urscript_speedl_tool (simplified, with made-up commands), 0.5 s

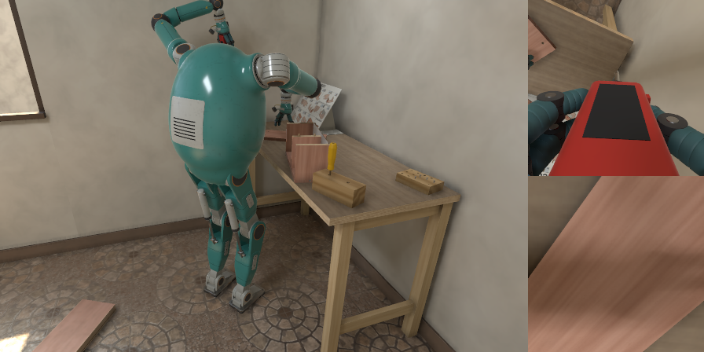R 123 507 1793, 0 100 -1, -46 1 89, 126, tips 0 -89 136, 12 88 137, -12 88 137. L -205 95 1925, 16 95 27, -67 -10 74, 35, tips 0 26 144, 12 -26 146, -12 -26 146. Base. Camera 1325, 0 41 91, 100 -1 0

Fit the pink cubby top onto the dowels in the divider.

right: speedl(in_tool([-0.065, -0.031, 0.016, 0.00, 0.00, 1.02]), a=5)
right: rq_move(0)
right: set_thumb([0.000, 0.000, 0.000])
right: set_index([0.000, 0.000, 0.000])
right: set_middle([0.000, 0.000, 0.000])
left: speedl(in_tool([0.000, 0.000, 0.000, 0.00, 0.00, 0.00]), a=5)
left: rq_move(215)
left: set_thumb([0.000, 0.000, 0.000])
left: set_index([0.000, 0.000, 0.000])
left: set_middle([0.000, 0.000, 0.000])
set_base([0.000, 0.000, 0.000])
